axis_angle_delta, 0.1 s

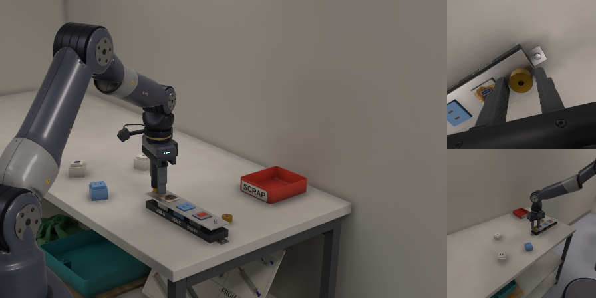R 543 269 56, 0 0 -100, 17 99 0, 34. Base. Camera -328 -1209 772, 55 76 -34, 82 -58 3

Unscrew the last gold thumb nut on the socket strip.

position: 0.0 0.0 0.0; rotation: 0.00 0.00 -1.00 27.6; gripper: 4.1
base: 0.0 0.0 0.0
